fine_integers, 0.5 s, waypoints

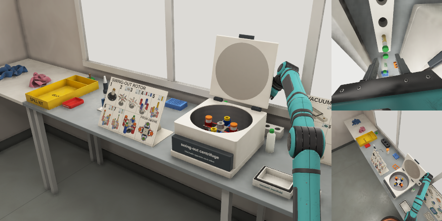R 763 648 990, -17 45 -87, -94 -34 0, 46. Base. Camera -731 -217 1773, 61 66 -44, 73 -69 -3
76277,64798,99044,-22888,16002,5936,4605,0,0,0

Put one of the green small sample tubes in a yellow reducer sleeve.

76275,64791,98822,-22886,16002,5941,4605,8,-15,1
